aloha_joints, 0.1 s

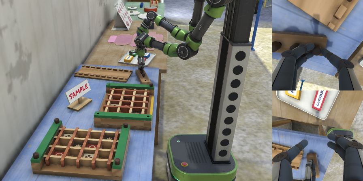R joints 32 -4 119 25 -83 144, 438 -391 149, -1 0 -100, -99 -15 0, 48, tips 0 -33 145, 12 32 147, -12 32 147. L joints -43 20 74 26 -63 137, 462 -197 64, 0 0 -100, 17 -99 0, 16, tips 0 17 146, 12 -17 147, -12 -17 148. Torso joints 720. Base. Camera 566 1769 914, -3 -88 -47, -100 3 1
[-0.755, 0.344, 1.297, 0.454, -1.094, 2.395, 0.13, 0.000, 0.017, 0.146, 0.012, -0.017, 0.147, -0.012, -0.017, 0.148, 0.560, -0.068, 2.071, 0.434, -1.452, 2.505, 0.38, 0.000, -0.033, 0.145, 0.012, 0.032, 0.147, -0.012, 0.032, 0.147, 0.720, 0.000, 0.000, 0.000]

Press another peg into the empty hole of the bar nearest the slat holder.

[-0.754, 0.346, 1.298, 0.454, -1.097, 2.396, 0.00, 0.000, -0.001, 0.137, 0.012, -0.004, 0.141, -0.012, -0.003, 0.142, 0.560, -0.068, 2.071, 0.435, -1.452, 2.505, 0.38, 0.000, -0.032, 0.146, 0.012, 0.033, 0.147, -0.012, 0.031, 0.147, 0.720, 0.000, 0.000, 0.000]
